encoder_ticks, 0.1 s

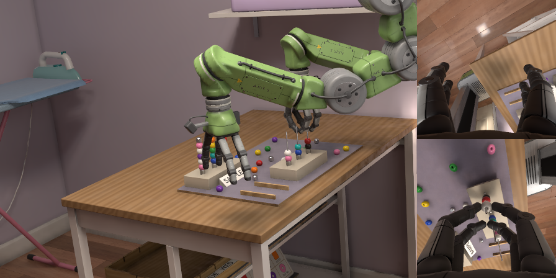R joints -23 -24 72 64 122 145 -15, 427 -49 123, -1 0 -100, -94 33 0, 15, tips 19 -15 146, 18 16 146, -18 9 144, -18 -8 144. L joints 36 -17 73 58 116 153 -133, 408 435 157, 0 0 -100, 84 -54 0, 126, tips 18 74 147, 18 -74 147, -18 -74 147, -18 74 147. Torso joints 693. Base. Camera -432 1773 676, 53 -80 -27, -85 -52 -11
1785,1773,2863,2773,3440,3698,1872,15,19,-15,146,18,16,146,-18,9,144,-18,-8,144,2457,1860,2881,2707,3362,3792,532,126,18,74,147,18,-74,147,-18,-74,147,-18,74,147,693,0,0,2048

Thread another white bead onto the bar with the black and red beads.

1783,1786,2808,2796,3474,3653,1907,0,19,-11,145,18,10,144,-18,8,143,-18,-7,143,2457,1860,2881,2707,3362,3792,532,126,18,74,147,18,-74,147,-18,-74,147,-18,74,147,693,0,0,2048
